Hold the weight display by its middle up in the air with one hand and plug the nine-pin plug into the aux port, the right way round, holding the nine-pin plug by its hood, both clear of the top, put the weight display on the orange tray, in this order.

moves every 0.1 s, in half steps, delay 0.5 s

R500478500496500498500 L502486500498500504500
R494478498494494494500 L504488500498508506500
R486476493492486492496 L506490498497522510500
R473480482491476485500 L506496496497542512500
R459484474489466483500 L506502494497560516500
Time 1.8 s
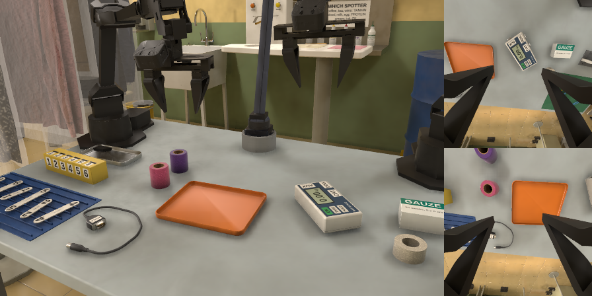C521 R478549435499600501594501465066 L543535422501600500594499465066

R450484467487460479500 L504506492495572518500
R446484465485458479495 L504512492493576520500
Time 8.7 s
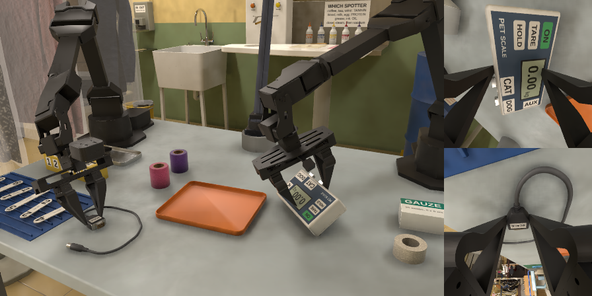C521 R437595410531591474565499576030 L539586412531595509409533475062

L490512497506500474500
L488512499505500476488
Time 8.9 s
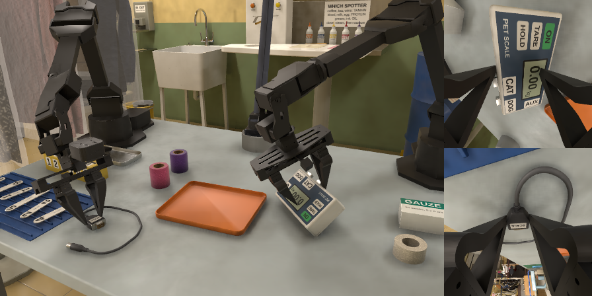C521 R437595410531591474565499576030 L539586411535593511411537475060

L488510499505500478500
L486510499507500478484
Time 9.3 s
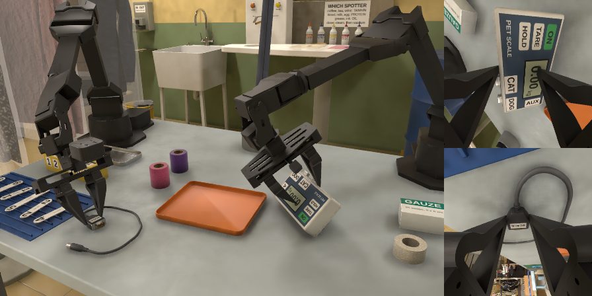C521 R437595410531591474565499576030 L538584411549586515417551477051

L476504499505502490500
L472500498502502502500
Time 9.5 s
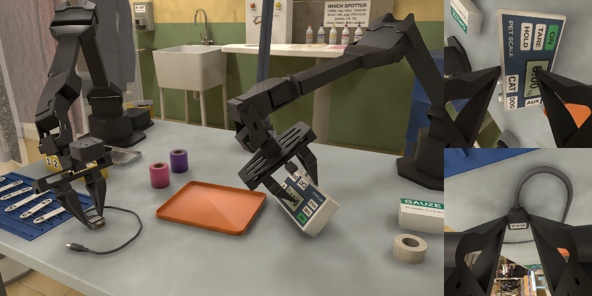C521 R437595410531591474565499576030 L537584411554583516421556477046

L470490498497502520500
L470478496492502538506
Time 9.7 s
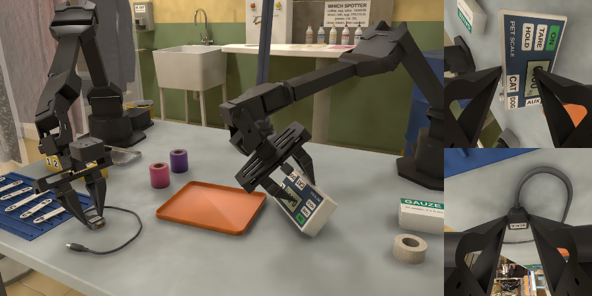C521 R437595410531591474565499576030 L536583410558580517424560477041

L468476496489502551500
L466476496487500559519
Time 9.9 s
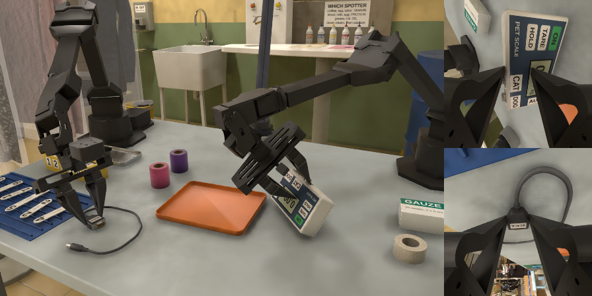C521 R437595410531591474565499576030 L535582410562576518427565478034

L466474494486500563500
L466466494484500563519
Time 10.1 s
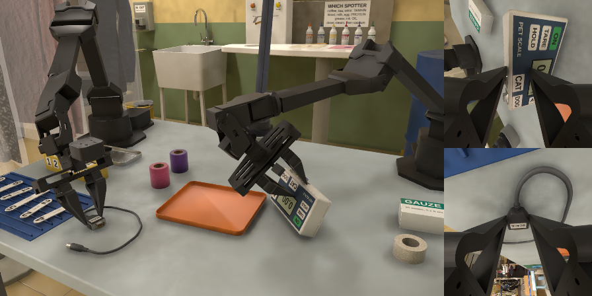C521 R437595410531591474565499576030 L534582409564575519428566478029

L476454495484500563500
L490438497484500563500
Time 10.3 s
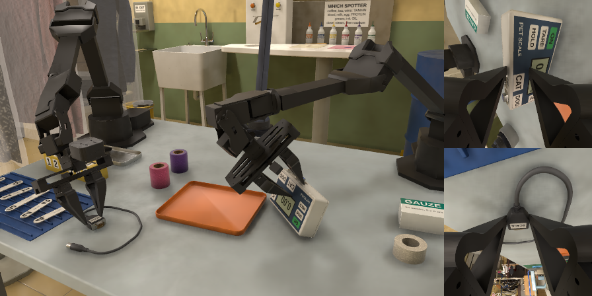C521 R437595410531591474565499576030 L531581409557580517423560478036

L506430502485500559500
L520426505485500553500
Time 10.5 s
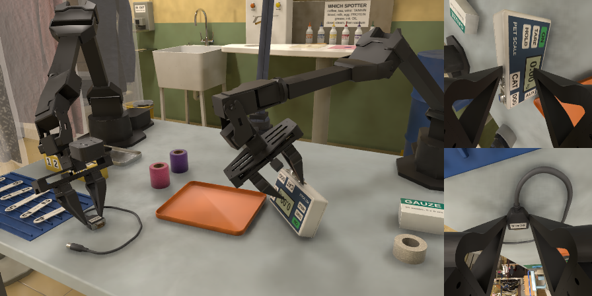C521 R437595410531591474565499576030 L530582409549586514417551477047

L526430506487500545500
L524440505490500535500
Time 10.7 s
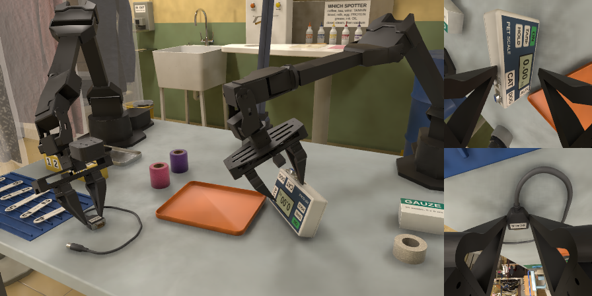C521 R437595410531591474565499576030 L527581408535593511411537475061

L518452503492500526500
hold
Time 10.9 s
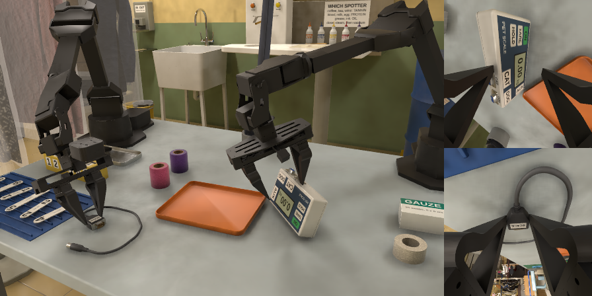C521 R437595410531591474565499576030 L526579408518598507406519474066

hold
hold
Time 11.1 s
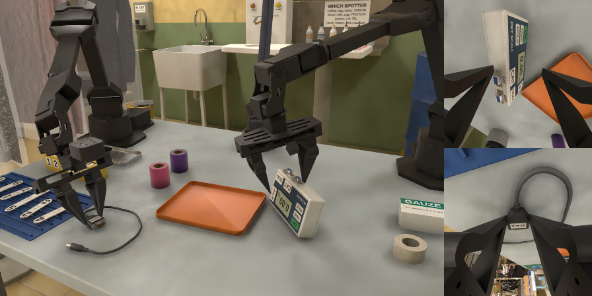C521 R437595410531591474565499576030 L528576409506600503404507473066

L496496494500500506500
L493524490500498502497
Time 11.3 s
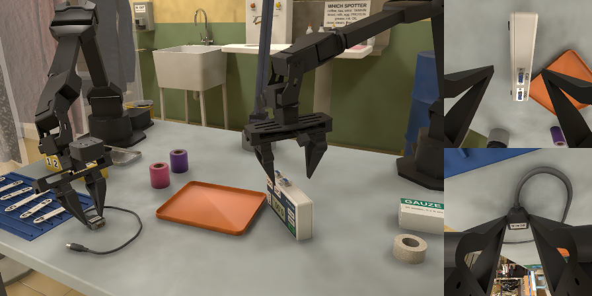C521 R437595410531591474565499576030 L530575409500600502404501473066

L493550488502498502500
L495574488502496500491
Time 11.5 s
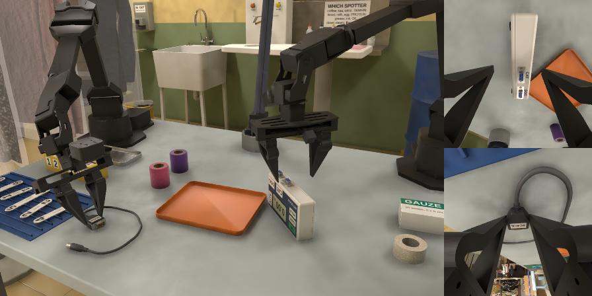C521 R437595410531591474565499576030 L531574409497600501404498473066

L499578490
L500572492502498502493
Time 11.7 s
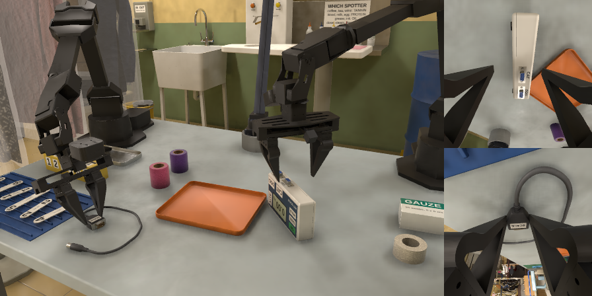C521 R437595410531591474565499576030 L531574409497600501404497473066

L500556496
L500538498
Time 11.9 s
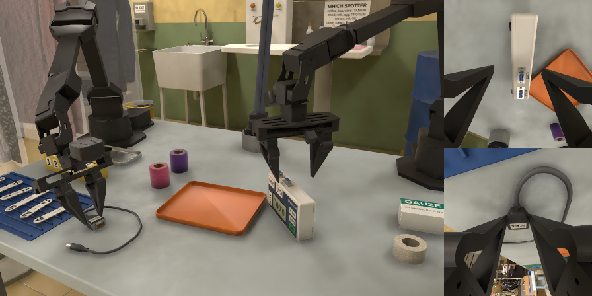C521 R437595410531591474565499576030 L531574409496600501404496473064

L498520498
hold
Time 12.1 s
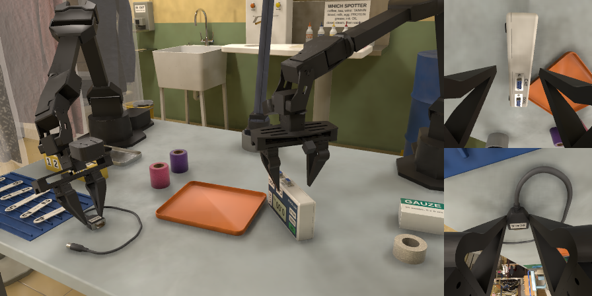C521 R437595410531591474565499576030 L530580408496600501404497473055

hold
L500500498500498500460
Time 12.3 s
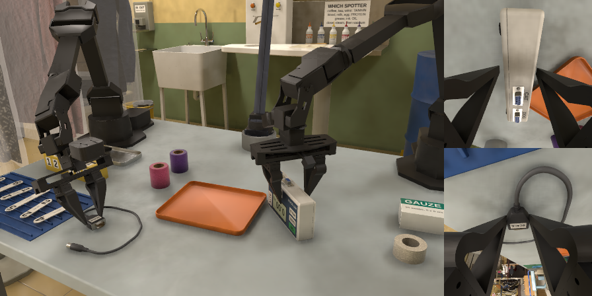C521 R437595410531591474565499576030 L530586407496600502404497472048

L500498498500498500460
L500498498500498500460
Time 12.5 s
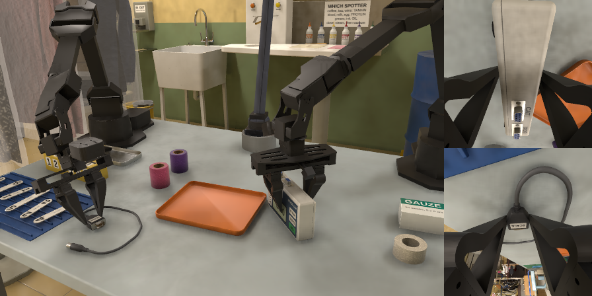C521 R437595410531591474565499576030 L530590407496600502404497472048

L500496498500500502466
hold
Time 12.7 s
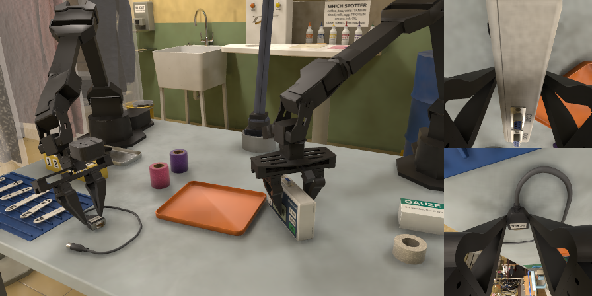C521 R437595410531591474565499576030 L530591407496600502404497472048

hold
R501432484 L492448494496500508500
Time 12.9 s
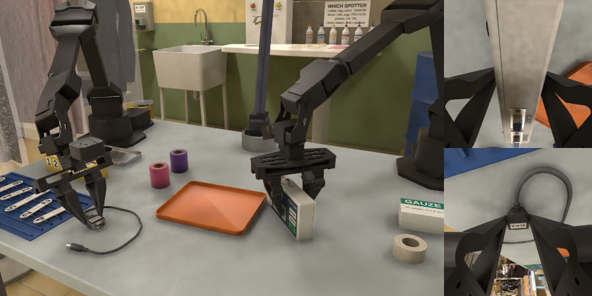C521 R437595410531591474565499576030 L530591407496600502404497472043

R501404482488500499500 L484398491493500512500
R503368484490502495500 L482352493491500514500
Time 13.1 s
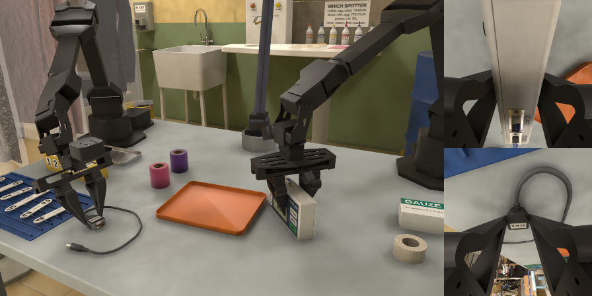C521 R437595410531591474565499576030 L530591407496600502404497471033

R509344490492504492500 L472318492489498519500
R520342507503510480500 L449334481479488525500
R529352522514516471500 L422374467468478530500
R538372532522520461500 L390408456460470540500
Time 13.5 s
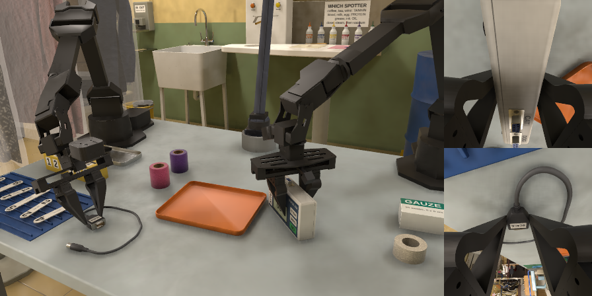C521 R436595410531592474565499576030 L530591407496600502404497471033

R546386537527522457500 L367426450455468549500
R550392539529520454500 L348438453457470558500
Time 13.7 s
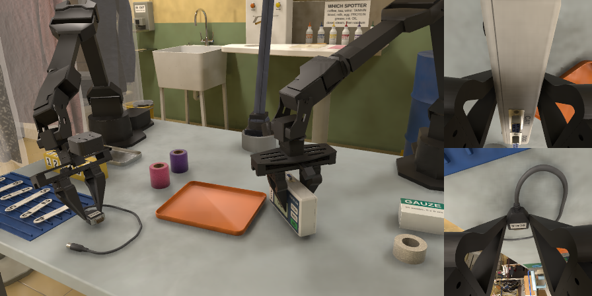C521 R437589410532592475566497575030 L530584407497600502404497471033

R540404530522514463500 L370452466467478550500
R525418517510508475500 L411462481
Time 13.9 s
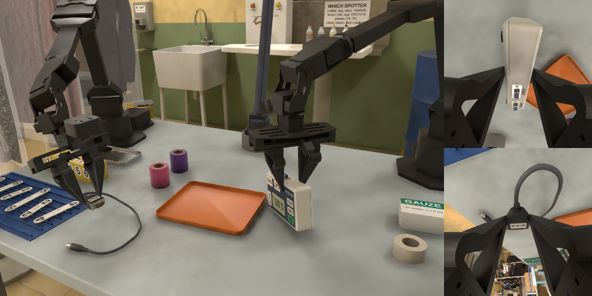C521 R438582411534591477567494574030 L528576406494600499405494470034

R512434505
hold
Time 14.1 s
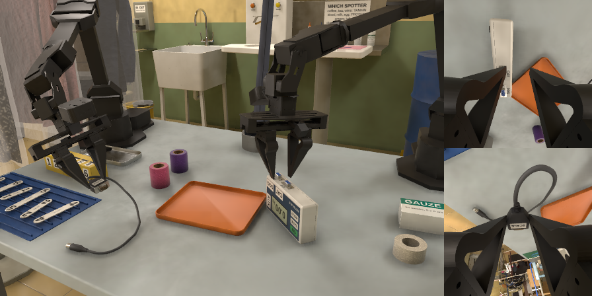C521 R440576414541590483570482569030 L521569403487599489408484463027

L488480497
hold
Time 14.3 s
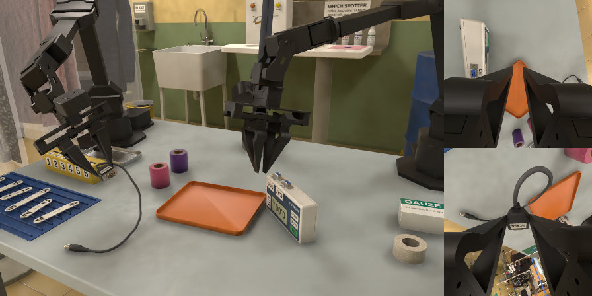C521 R445570419552585491571463560030 L508564398473592472418463457005

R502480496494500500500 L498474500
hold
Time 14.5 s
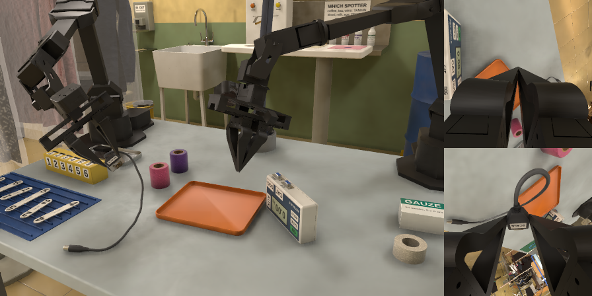C521 R447568420556582495570456557030 L503563397467589468422455456000

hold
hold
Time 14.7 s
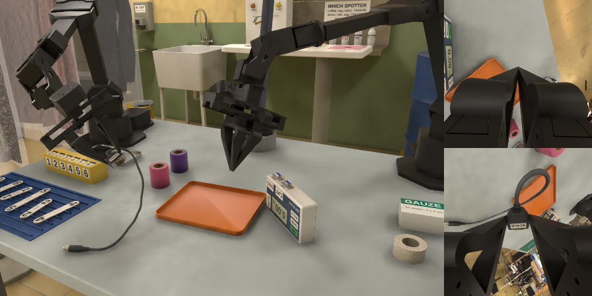C521 R447567421558582496569454556030 L501563396466588467423454457000

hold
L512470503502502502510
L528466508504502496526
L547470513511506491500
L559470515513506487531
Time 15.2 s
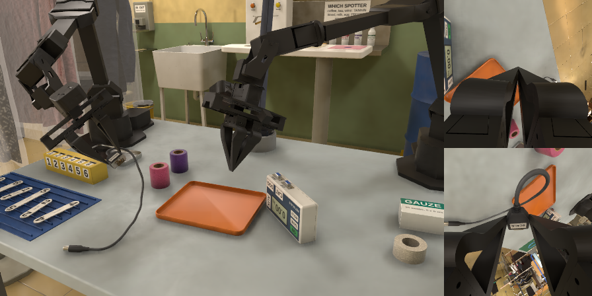C521 R447567421558582496569454556030 L501562396466588467423454457000

L565468520517508487500
L567470522519510485529
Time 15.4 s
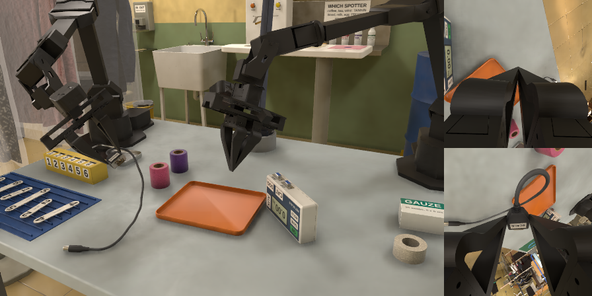C521 R447567421558582496569454556030 L501563397466588467422454457003

L569472524521512485500
L569474526521512487518
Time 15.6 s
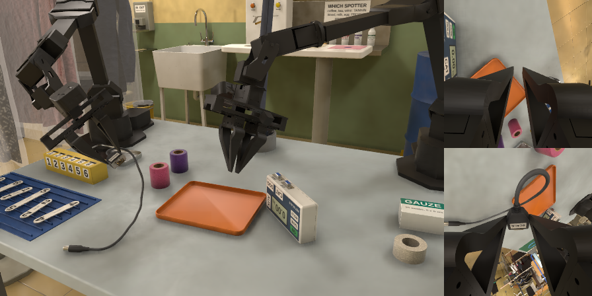C521 R447567421558582496569454556030 L503564397469590469421458457016

L571480526523512487500
L571492526523512485500
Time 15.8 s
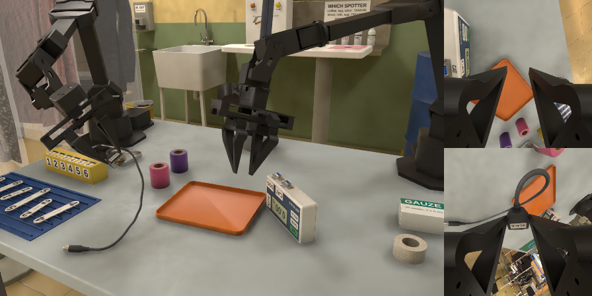C521 R447567421558582496569454556030 L507565399474593474417464457034

L567508522521512485500
L559518519517510485500
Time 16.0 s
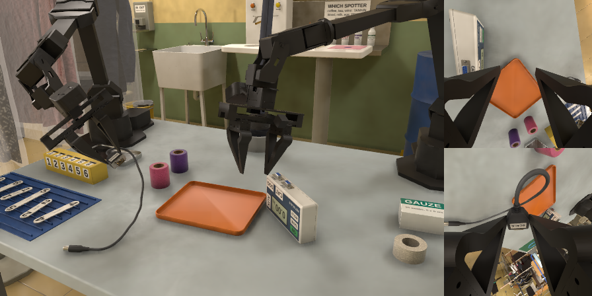C521 R447567421558582496569454556030 L512566401479596480414472457052

L539510512511506491500
L522494507
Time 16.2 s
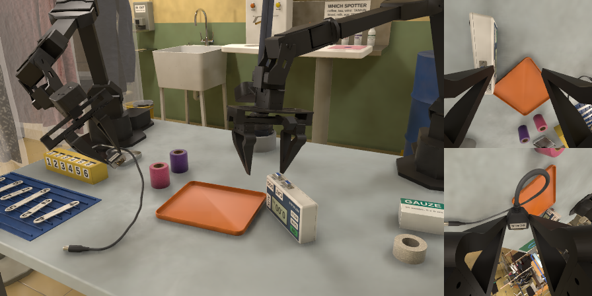C521 R447567421558582496569454556030 L519568403485598489410482459066

L510484503502500502500
hold
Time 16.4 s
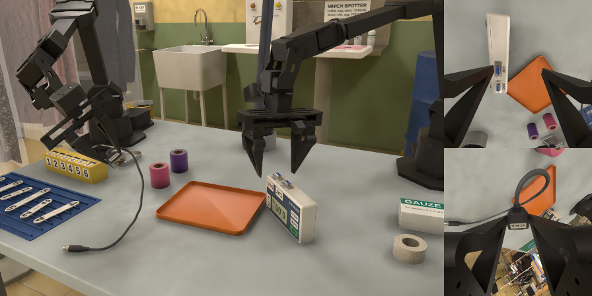C521 R447567421558582496569454556030 L524571405491600497408491462066

L502482500
L500498498
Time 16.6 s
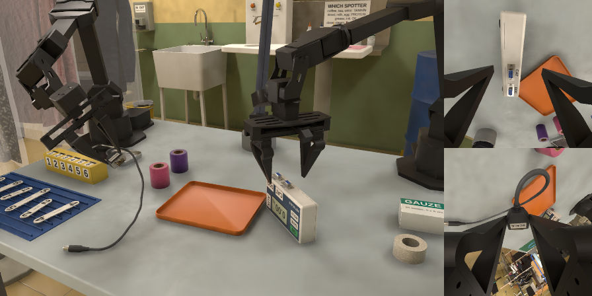C521 R447567421558582496569454556030 L527574407495600500407496463066

L500518498500500504497
L500540496
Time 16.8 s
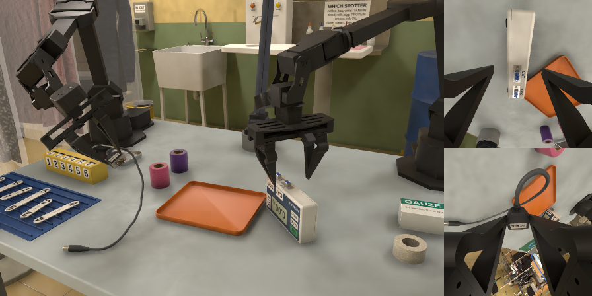C521 R447567421558582496569454556030 L529575407497600502407498464066

L502558496500500504492
L502568496
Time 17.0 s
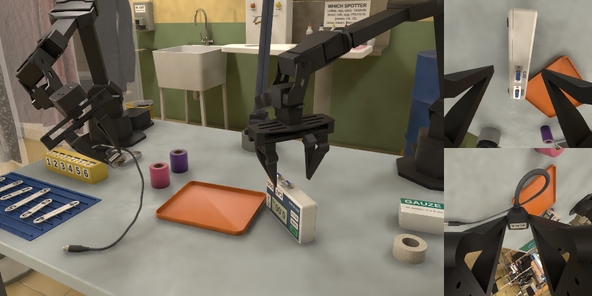C521 R447567421558582496569454556030 L529575407497600502407498464066

L500564498500498504492
L500548498
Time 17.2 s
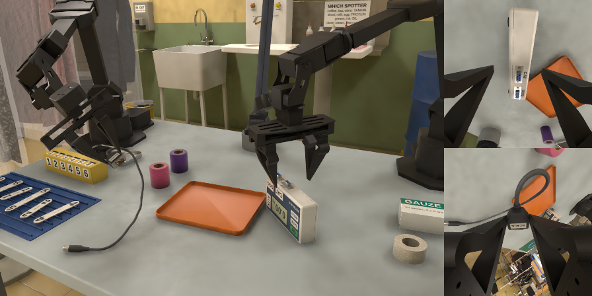C521 R447567421558582496569454556030 L529576407497600502407498464063

L500534498
hold
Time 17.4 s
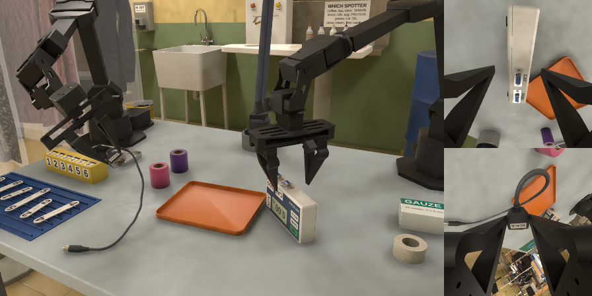C521 R447567421558582496569454556030 L529579407496600502407497464059

hold
hold
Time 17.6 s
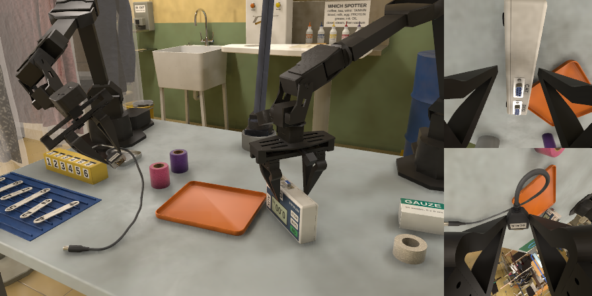C521 R447567421558582496569454556030 L529584407496600502407497464051

L500500498500500500460
L500498498500500500460
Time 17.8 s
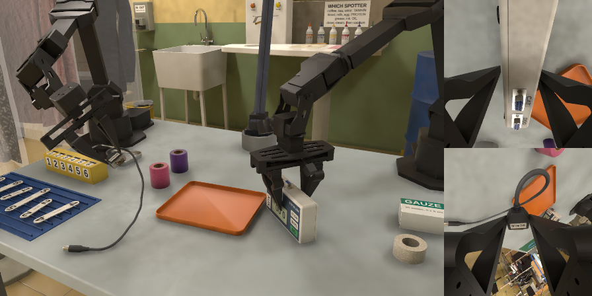C521 R447567421558582496569454556030 L529589407495600502407496463047

L498498498500500500460
L498496498500500502462
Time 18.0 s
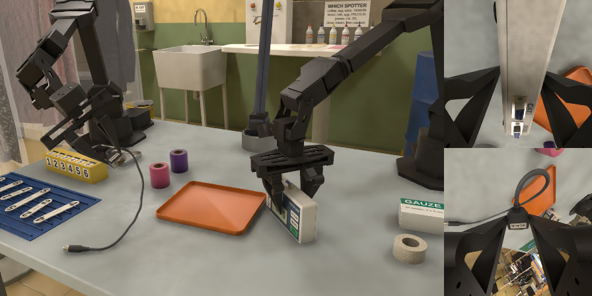C521 R447567421558582496569454556030 L529590407495600502407496463047

hold
hold
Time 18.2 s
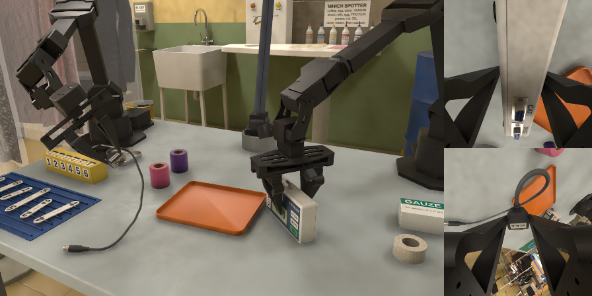C521 R447567421558582496569454556030 L529590407495600502407496463047

hold
hold
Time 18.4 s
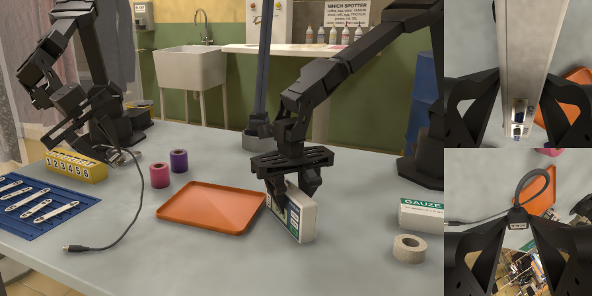C521 R447567421558582496569454556030 L529590407495600502407496463034

R504460498494502496500 L490446497498500508500
R508442500496504492500 L484396495493500514500
R514432505501504486500 L480352497491498516500
R518426509503506482500 L470322492487496521500
R517424513503506480500 L445338481479490525500
R519424515505506480500 L416374467468482530500
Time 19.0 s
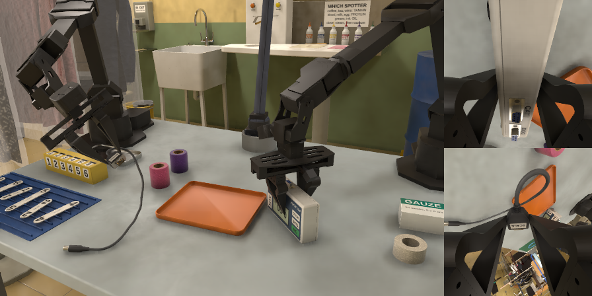C521 R447567421558582496569454556030 L529590407495600502407496463033

R519424517505504478500 L384402455460476540500
R519424517507504478500 L360418454453474549500
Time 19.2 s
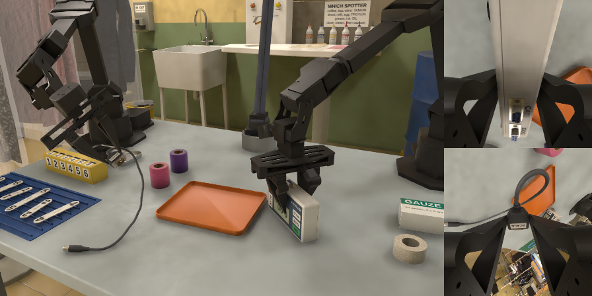C521 R448567421558581497569453555030 L530589407496600503407498463033

R517424517507504478500 L344432463455476555500
R517426515507504478500 L339432475458478562500
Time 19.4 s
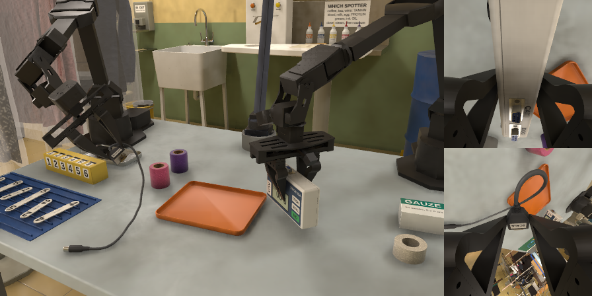C521 R449565423562578500568447551030 L528577407494600500408494462033

R521440509507500480500 L336424490464484568500
R526456502507498482500 L341416505468490570500
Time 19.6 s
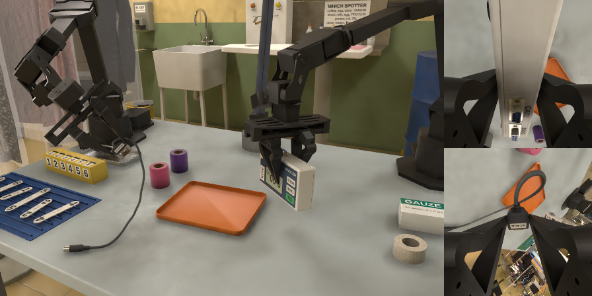C521 R451563424566575502566441547030 L522570404488599492411486458033

R527468492 L359416516474496565500
R527482484500496492500 L385422521481500555500
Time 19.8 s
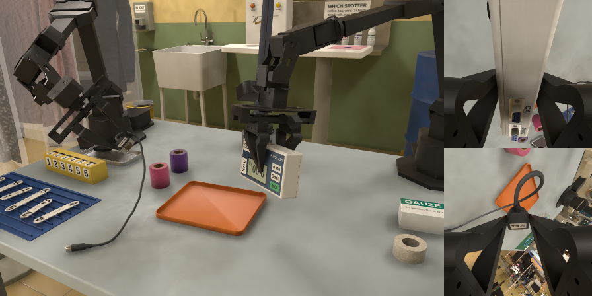C521 R452560426570571506562436545030 L512565400478595478417470453033

R525488481496496496500 L423438518488502537500
R521486481
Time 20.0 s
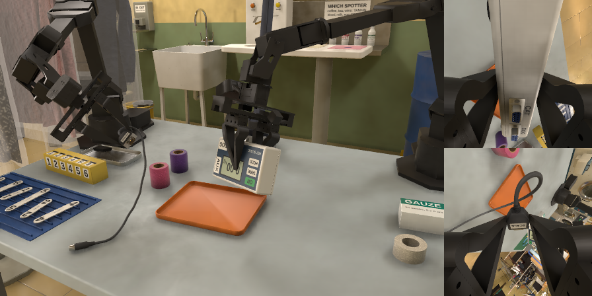C521 R453558427573568508560430539030 L501562398466588467426453452033

L478460505495502514500
R511484491 L488464501
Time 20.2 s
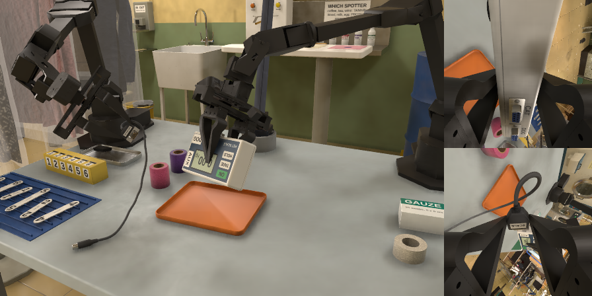C521 R454556428575565509558428538030 L492559397457581460434441453033

R508484494496498498500
hold
